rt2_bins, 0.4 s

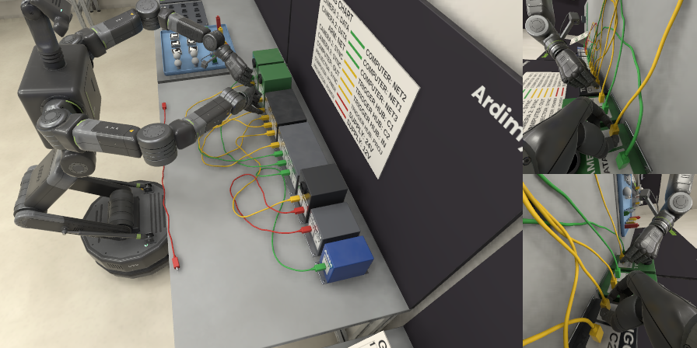R 694 -91 932, 71 3 -71, -4 100 0, 2, tips 18 35 124, 16 60 125, 7 45 63, -10 43 56, -21 42 51. L 695 88 931, 71 -2 -71, 2 100 0, 2, tips 16 -35 124, 17 -59 125, 7 -45 63, -10 -43 56, -22 -42 51. Base. Camera 458 -1075 1777, 15 61 -78, 97 -23 0

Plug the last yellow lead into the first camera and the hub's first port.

0 133 126 128 128 128 142 255 128 128 128 128 128 128 128 128 127 128 129 128 128 128 128 133 130 129 128 127 117 255 128 128 128 128 128 128 128 128 128 128 128 128 128 128 128 128 128 128
